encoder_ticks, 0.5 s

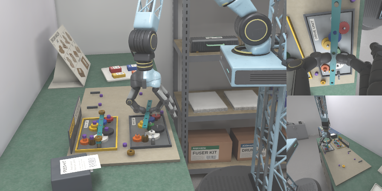R joints -1 37 40 123 -40 35 -109, 494 298 81, -3 0 -100, -100 3 3, 10, tips 0 -19 158, 30 101 174, 0 14 160, -30 100 174. Torso joints 522. Base. Camera 406 1512 639, 8 -92 -37, -100 -7 -3
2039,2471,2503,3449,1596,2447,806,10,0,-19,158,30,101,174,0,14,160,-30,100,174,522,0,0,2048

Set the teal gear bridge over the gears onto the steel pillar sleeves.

2022,2487,2520,3444,1568,2456,759,0,0,-15,156,30,100,174,0,8,157,-30,101,173,522,0,0,2048
